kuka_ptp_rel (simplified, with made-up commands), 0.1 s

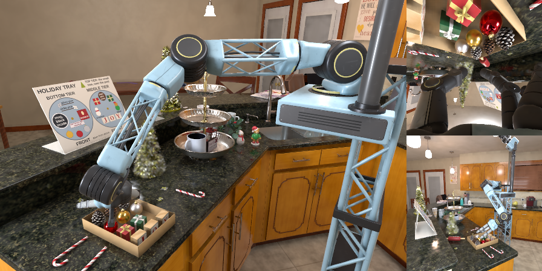R joints -35 86 44 70 85 -93 -114, 605 517 140, 53 -57 -62, 76 65 4, 27, tips 0 -27 176, 30 125 157, 0 23 178, -30 122 159. Torso joints 878. Base. Camera -94 1044 681, 52 -78 -35, -83 -56 1

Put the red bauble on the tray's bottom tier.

PTP_REL {A1 -0.23, A2 0.24, A3 -0.03, A4 -0.54, A5 -0.01, A6 0.02, A7 -0.21}
GRIP(28.7)
